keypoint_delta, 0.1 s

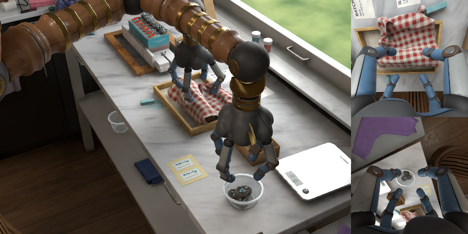R 127 762 804, 0 100 0, -75 0 66, 68, tips 0 -44 179, 44 0 179, 0 43 179, -44 0 179. L 38 858 1289, 6 100 8, 92 -2 -40, 99, tips 0 60 179, 60 0 179, 0 -59 179, -59 0 179. Base. Camera 965, -2 61 80, 100 4 0

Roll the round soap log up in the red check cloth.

R500500500496500503503500497t500500499i500500500m500500500r500500500 L502492522494504486484500485t500500500i500500500m500500500r500500500 B500500500
